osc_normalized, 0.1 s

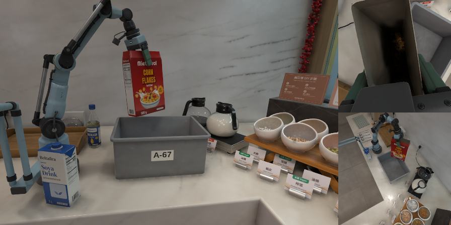R 354 188 1352, 35 16 -92, 61 -79 10, 72. Camera 324 -747 1362, 17 95 -26, 99 -16 3

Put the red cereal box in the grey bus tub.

[0.025, -0.095, -0.060, 0.003, 0.000, -0.157, -0.49]
